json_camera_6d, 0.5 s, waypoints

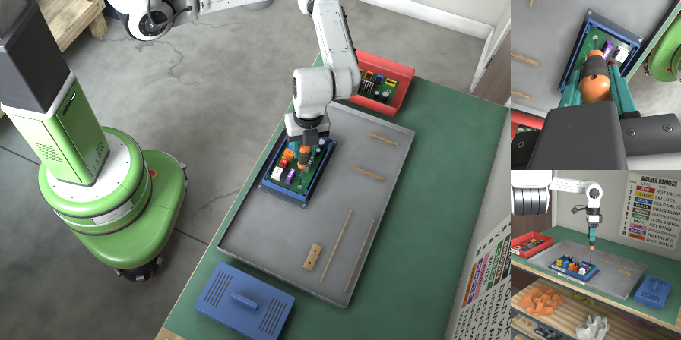R 119 -49 1165, 2 55 84, -98 15 -8, 31. Base. Camera 1187, -1 -51 -86
{"arm": {"position": [0.119, -0.049, 1.165], "rotation": [0.173, 0.823, -0.541, -0.985, 0.154, -0.080], "gripper": 0.031}, "base": [0.000, 0.000, 0.000]}

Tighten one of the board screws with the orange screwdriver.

{"arm": {"position": [0.116, -0.045, 1.162], "rotation": [0.967, 0.188, -0.170, -0.249, 0.835, -0.491], "gripper": 0.000}, "base": [0.000, 0.000, 0.000]}
